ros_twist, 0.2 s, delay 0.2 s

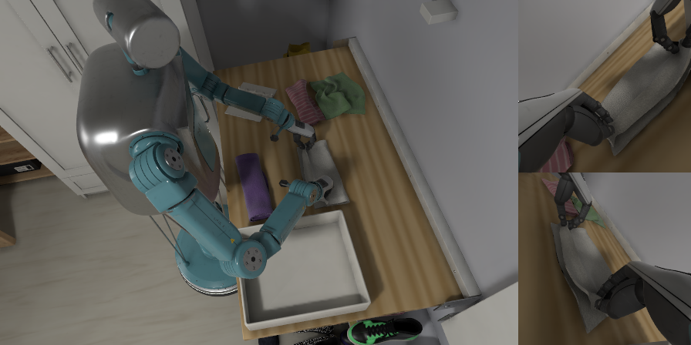R 464 -146 814, 1 4 -100, 85 52 3, 1, tips 15 41 123, 21 58 125, 4 56 124. L 466 76 813, 2 -5 -100, -98 18 -3, 0, tips 17 -43 122, 23 -58 125, 4 -54 123. Base. Camera 252 -715 1915, 2 55 -84, 98 -19 -11

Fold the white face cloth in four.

right_twist: {linear: {x: 0.000, y: 0.000, z: 0.000}, angular: {x: 0.00, y: 0.00, z: 0.00}}
right_gripper: {position: 0.000}
right_thumb: {thumb_x: 0.000, thumb_y: 0.000, thumb_z: 0.000}
right_index: {index_x: 0.000, index_y: 0.000, index_z: 0.000}
right_middle: {middle_x: 0.000, middle_y: 0.000, middle_z: 0.000}
left_twist: {linear: {x: -0.001, y: 0.000, z: -0.003}, angular: {x: 0.00, y: 0.00, z: 0.00}}
left_gripper: {position: 0.000}
left_thumb: {thumb_x: 0.000, thumb_y: 0.000, thumb_z: 0.000}
left_index: {index_x: 0.000, index_y: 0.000, index_z: 0.000}
left_middle: {middle_x: 0.000, middle_y: 0.000, middle_z: 0.000}
cmd_vel: {linear: {x: 0.000, y: 0.000}, angular: {z: 0.00}}
